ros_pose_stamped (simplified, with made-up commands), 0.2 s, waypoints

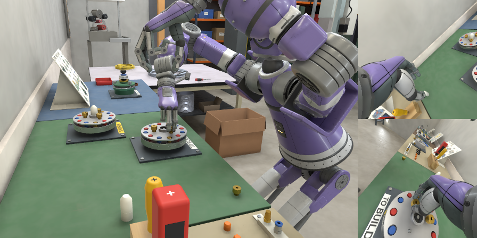R 464 -42 90, 0 0 -100, 21 98 0, 13, tips 15 32 124, 24 61 125, 6 59 125, -10 43 55. L 556 203 342, 0 0 -100, -98 19 0, 44, tips 15 -17 124, 24 -77 126, 6 -76 125, -10 -40 66. Base. Camera 702 800 436, -28 -90 -34, -96 29 2
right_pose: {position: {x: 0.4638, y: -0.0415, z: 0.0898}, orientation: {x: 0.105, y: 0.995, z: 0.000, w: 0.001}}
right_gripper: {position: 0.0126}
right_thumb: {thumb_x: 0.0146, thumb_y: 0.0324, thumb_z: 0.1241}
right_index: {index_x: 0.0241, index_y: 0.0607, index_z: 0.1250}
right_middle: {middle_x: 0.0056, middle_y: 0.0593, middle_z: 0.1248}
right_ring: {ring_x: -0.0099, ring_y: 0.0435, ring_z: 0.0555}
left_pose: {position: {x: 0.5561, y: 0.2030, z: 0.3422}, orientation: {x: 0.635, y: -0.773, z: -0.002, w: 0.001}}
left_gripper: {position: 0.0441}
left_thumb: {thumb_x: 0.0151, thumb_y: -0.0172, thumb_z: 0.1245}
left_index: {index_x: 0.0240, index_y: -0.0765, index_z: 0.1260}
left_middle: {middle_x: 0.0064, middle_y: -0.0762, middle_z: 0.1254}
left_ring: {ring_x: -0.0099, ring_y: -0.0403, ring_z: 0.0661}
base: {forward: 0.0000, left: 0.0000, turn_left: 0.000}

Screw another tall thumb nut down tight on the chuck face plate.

right_pose: {position: {x: 0.4631, y: -0.0404, z: 0.0906}, orientation: {x: 0.096, y: 0.995, z: 0.000, w: -0.003}}
right_gripper: {position: 0.0000}
right_thumb: {thumb_x: 0.0175, thumb_y: 0.0470, thumb_z: 0.1196}
right_index: {index_x: 0.0226, index_y: 0.0537, index_z: 0.1230}
right_middle: {middle_x: 0.0061, middle_y: 0.0534, middle_z: 0.1223}
right_ring: {ring_x: -0.0099, ring_y: 0.0429, ring_z: 0.0557}
left_pose: {position: {x: 0.5556, y: 0.2033, z: 0.3424}, orientation: {x: 0.635, y: -0.773, z: -0.002, w: 0.001}}
left_gripper: {position: 0.0442}
left_middle: {middle_x: 0.0064, middle_y: -0.0760, middle_z: 0.1254}
left_ring: {ring_x: -0.0099, ring_y: -0.0403, ring_z: 0.0662}
base: {forward: -0.0001, left: -0.0001, turn_left: 0.000}
